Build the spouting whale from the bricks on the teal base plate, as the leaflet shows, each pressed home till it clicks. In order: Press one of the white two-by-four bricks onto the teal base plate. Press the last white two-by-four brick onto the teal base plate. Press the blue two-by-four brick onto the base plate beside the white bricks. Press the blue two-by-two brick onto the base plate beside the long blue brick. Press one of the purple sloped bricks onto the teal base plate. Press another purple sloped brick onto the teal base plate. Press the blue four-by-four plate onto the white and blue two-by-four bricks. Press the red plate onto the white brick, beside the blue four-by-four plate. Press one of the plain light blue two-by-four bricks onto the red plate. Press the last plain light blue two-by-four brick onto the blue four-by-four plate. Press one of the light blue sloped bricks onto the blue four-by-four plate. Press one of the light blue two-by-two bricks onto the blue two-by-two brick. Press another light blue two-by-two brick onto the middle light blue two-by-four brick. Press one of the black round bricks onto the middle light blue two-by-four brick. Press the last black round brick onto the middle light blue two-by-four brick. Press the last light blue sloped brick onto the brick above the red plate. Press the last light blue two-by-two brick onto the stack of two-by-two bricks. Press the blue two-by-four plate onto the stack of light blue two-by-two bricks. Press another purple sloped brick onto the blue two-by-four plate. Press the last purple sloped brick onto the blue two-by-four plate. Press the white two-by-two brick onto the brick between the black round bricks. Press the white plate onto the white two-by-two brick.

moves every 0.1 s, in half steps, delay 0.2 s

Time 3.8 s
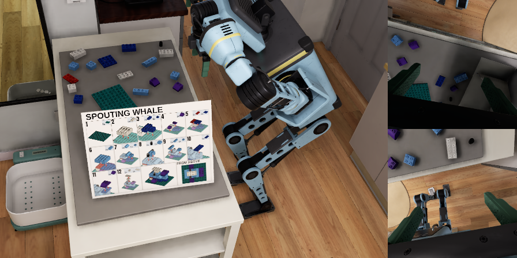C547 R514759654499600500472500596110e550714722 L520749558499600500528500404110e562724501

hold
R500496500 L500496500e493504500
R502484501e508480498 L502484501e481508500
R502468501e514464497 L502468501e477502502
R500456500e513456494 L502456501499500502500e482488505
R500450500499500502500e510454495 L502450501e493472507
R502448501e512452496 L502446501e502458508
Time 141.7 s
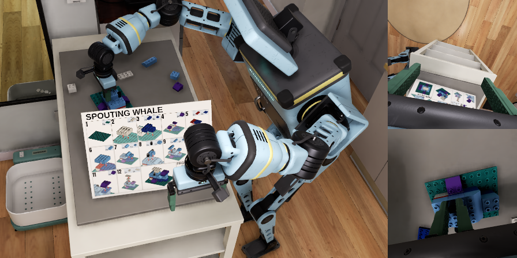C547 R434798560500600500449500586014e489727610 L516725399500600500405500469110e581704423

hold
hold
hold
hold
hold
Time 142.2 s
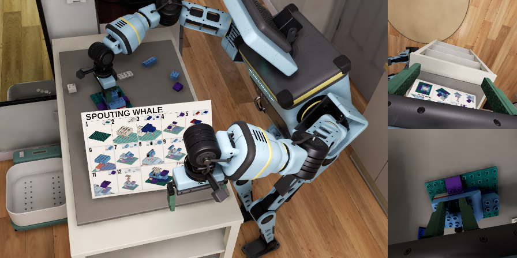C547 R434798560500600500449500586025e489727611 L516725399500600500405500469110e581704423

hold
R501474506500504500500
R506452513500510500540
R519452541500522500540
R530470567502532501540
R537486583500536500529
R539498587500536500500
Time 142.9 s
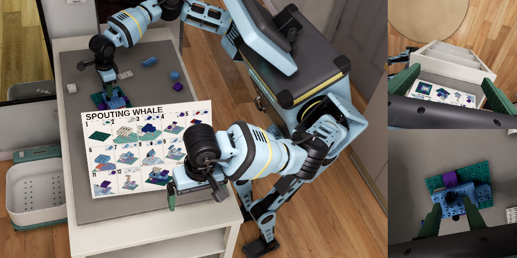C547 R435790564500600500457500590046e491723616 L516726399500600500405500469110e581704423

R539508587501536498500
R538510584501536498500
R540510585501536498500
R540510585500536500500
R539510587500536500500e549532582
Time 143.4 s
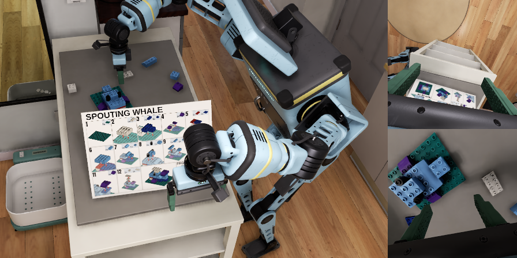C547 R447790589500600500493500600075e503721643 L516726399500600500405500469110e581704423

R541510588501536498500e551536576
R540510585501536498500e556540572
R538510584500536500500
R540512585500536500500
R540516585501536498500
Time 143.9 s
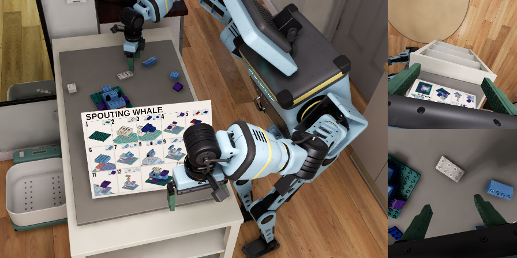C547 R457792610500600500523500597075e515728660 L516725399500600500405500469110e581704423

R537524579501536498500
R533534571503536499500
R523540548503536499500
R513540528501534498500
R505524510500520500500
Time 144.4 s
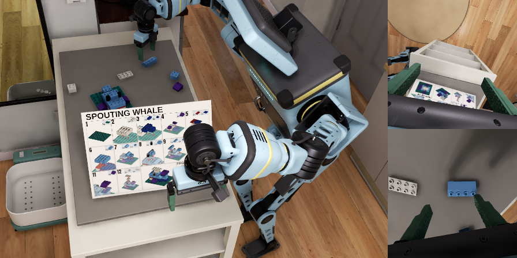C547 R467798632500600500555500584075e532745674 L516725399500600500405500469110e581704423

R501508503502508501500
R500500500
R500500500
R500502500
R498512499498502499500
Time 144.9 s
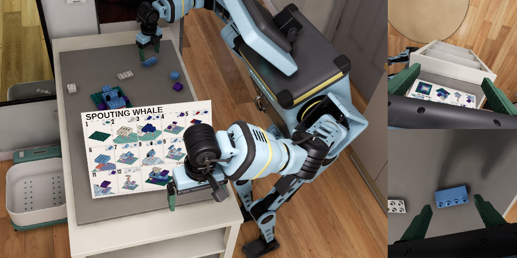C547 R469803635500600500568500573075e535749675 L516725399500600500405500469110e581704423

R497524498500504500500
R498534499
R500536500
R502522501
R500506500
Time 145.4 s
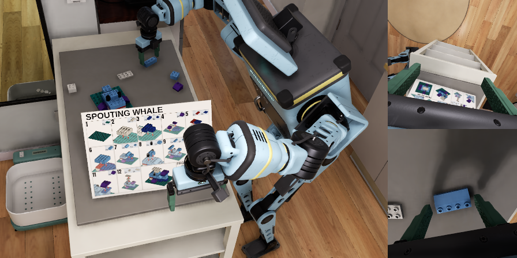C547 R468810635500600500569500572075e534749675 L516726399500600500405500469110e581704423

hold
R500500500500500500460
R500500500500500500460
R500500500500500500460
R500500500500500500490
R500500500500500500490
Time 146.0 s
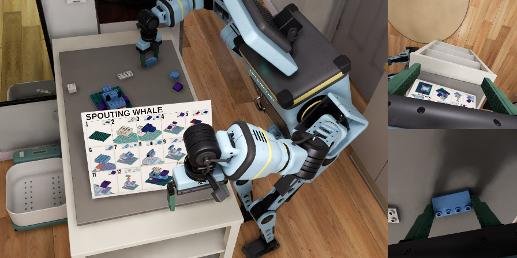C547 R469811635500600500569500572063e534749675 L516725399500600500405500469110e581704423

R500500500500500500490
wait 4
R498474499
R499446497498496499500
R498428489498470499500
R492428478500442500500
R484436461500430500500
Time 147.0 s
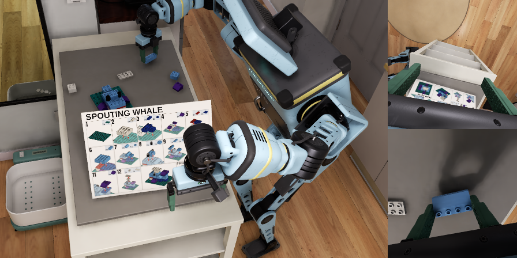C547 R468803635500600499566500575062e535749675 L516725399500600500405500469110e581704423

R481446445498428499500
R476462434498428499500
R475476429500428500500e449442460
R475486424500428500500
R474494422498428499500
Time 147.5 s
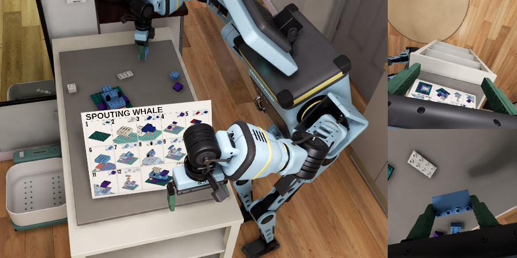C547 R463788619500600500500500600062e523733668 L516726399500600500405500469110e581704423

R473494423497428501500
R473494423499428502500
R473494423499426502500
R473494423500428500500e457484441
R473494423498428499500e460488441
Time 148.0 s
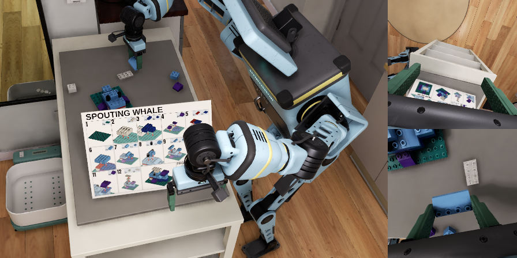C547 R457787600500600501443499582062e512724656 L516725399500600500405500469110e581704423

R475496424498428499500
R475494424500428500500
R475496424500428500500
R473496423497426501500
R473498423497426501500
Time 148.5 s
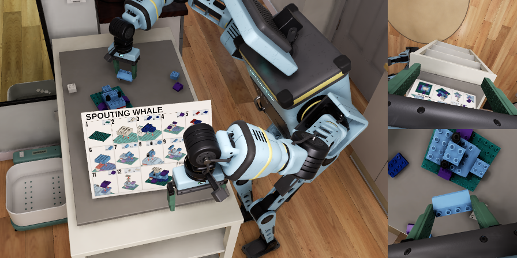C547 R449786580500600501404500528062e501719639 L516726399500600500405500469110e581704423

R474502426500428500500
R477510433500432500500
R485520453499442502500
R492528476499456502500
R495520492500476500500
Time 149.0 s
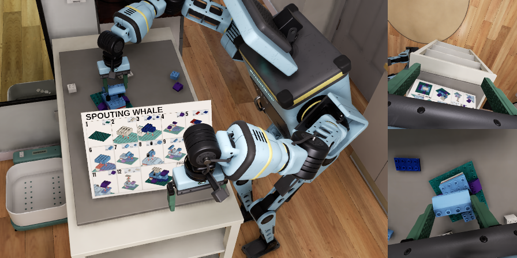C547 R443787560500600501407501463062e493720619 L516726399500600500405500469110e581704423

R498506499500492500500
hold
hold
hold
R502508501
R503516502
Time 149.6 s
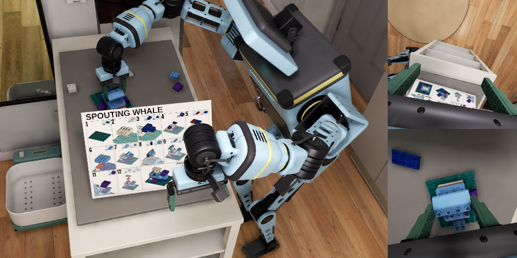C547 R442790558500600500414500449062e492722616 L516725399500600500405500469110e581704423

R503524502
R502526501
R499524502
R496518502
R497512501
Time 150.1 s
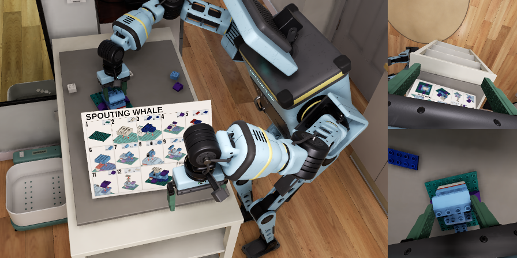C547 R442794559500600500414500449062e491724617 L516725399500600500405500469110e581704423

R500508500
R502504501
R505506503
R503520502
R502534501e494520498
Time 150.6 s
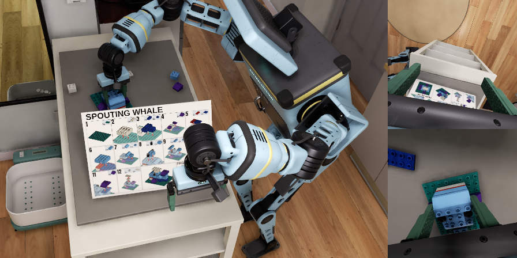C547 R442797559499600500414499449062e491725617 L516725399500600500405500469110e581704423

R500536500e497522498
hold
hold
hold
R500518500
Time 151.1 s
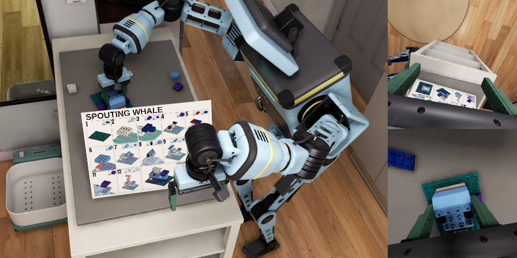C547 R442798559499600500414499449062e491727617 L516725399500600500405500469110e581704423

R500506500501500498510
R500502500
R500500500
hold
hold
hold
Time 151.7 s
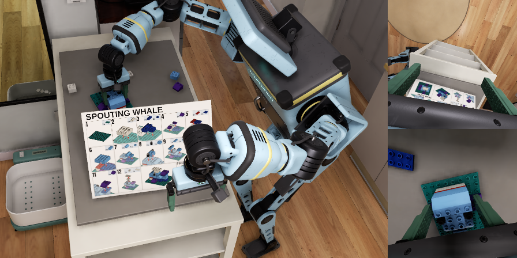C547 R442799559499600500414499449072e491727617 L515726399500600500405500469110e581704423

hold
hold
hold
R503476502500502500500
R511452509500508500471
R532452532500516500500
